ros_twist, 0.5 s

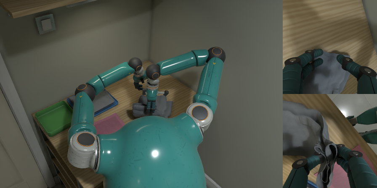R 340 -137 928, -8 2 -100, -93 36 8, 0, tips 0 -10 145, 12 4 147, -12 5 147. L 555 -191 907, 24 -37 -90, -13 -93 35, 29, tips 0 23 145, 12 -23 147, -12 -23 147. Base. Camera -436 239 1820, 68 -28 -67, -35 -94 4

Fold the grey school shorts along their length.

right_twist: {linear: {x: -0.003, y: -0.006, z: -0.002}, angular: {x: 0.00, y: 0.00, z: 0.00}}
right_gripper: {position: 0.000}
right_thumb: {thumb_x: 0.000, thumb_y: 0.000, thumb_z: 0.000}
right_index: {index_x: 0.000, index_y: 0.000, index_z: 0.000}
right_middle: {middle_x: 0.000, middle_y: 0.000, middle_z: 0.000}
left_twist: {linear: {x: -0.017, y: -0.067, z: -0.028}, angular: {x: -0.02, y: -0.32, z: -0.62}}
left_gripper: {position: 0.030}
left_thumb: {thumb_x: 0.000, thumb_y: 0.000, thumb_z: 0.000}
left_index: {index_x: 0.000, index_y: 0.000, index_z: 0.000}
left_middle: {middle_x: 0.000, middle_y: 0.000, middle_z: 0.000}
cmd_vel: {linear: {x: 0.000, y: 0.000}, angular: {z: 0.000}}
